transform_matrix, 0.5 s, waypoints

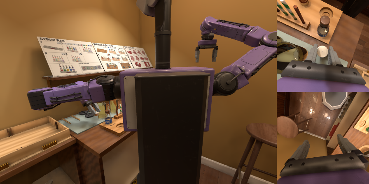R 378 -313 425, 0 0 -100, 0 100 0, 94. L 314 435 101, -16 -53 -83, -95 30 -1, 36. Base. Camera -479 62 428, 97 8 -23, 7 -100 -4
right matrix: -1.000 -0.001 0.000 0.378 -0.001 1.000 0.001 -0.313 0.000 0.001 -1.000 0.425; gripper: 0.094
left matrix: -0.259 -0.953 -0.160 0.314 -0.791 0.304 -0.531 0.435 0.554 -0.011 -0.832 0.101; gripper: 0.036
base: 0.000 0.000 0.000

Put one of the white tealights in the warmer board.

right matrix: -1.000 -0.001 0.000 0.379 -0.001 1.000 0.002 -0.313 0.000 0.002 -1.000 0.424
left matrix: -0.492 -0.807 -0.328 0.275 -0.669 0.591 -0.451 0.334 0.558 -0.002 -0.830 0.158; gripper: 0.025
